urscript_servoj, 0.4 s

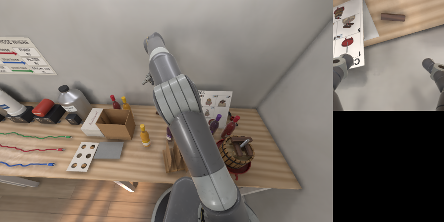R joints -58 42 -33 62 -11 86 -80, 623 421 336, 20 -3 -98, 8 100 -1, 122, tips 0 -74 176, 30 124 158, 0 71 178, -30 125 157. Torso joints 755. Base. Camera 13 182 841, 61 21 -76, 32 -95 0
servoj([-1.0105, 0.7296, -0.5816, 1.0853, -0.1835, 1.5020, -1.3986])
rq_move(51)
set_thumb([0.000, -0.074, 0.176])
set_index([0.030, 0.124, 0.158])
set_middle([0.000, 0.071, 0.178])
set_ring([-0.030, 0.125, 0.157])
set_torso([0.755])
set_base([0.000, 0.000, 0.0000])

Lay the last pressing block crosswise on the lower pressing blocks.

servoj([-1.0241, 0.8169, -0.5698, 1.1602, -0.0662, 1.3041, -1.3247])
set_base([0.000, 0.000, 0.0002])
